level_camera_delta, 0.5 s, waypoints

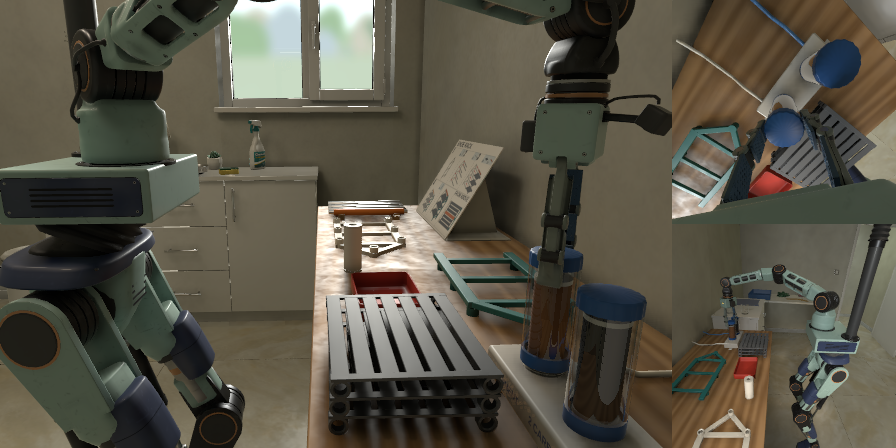R 264 172 531, -1 100 0, -57 0 -82, 57. Base. Camera 354, 0 23 97, 100 1 0

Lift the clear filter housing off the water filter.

R501493501501442499485 B500500500
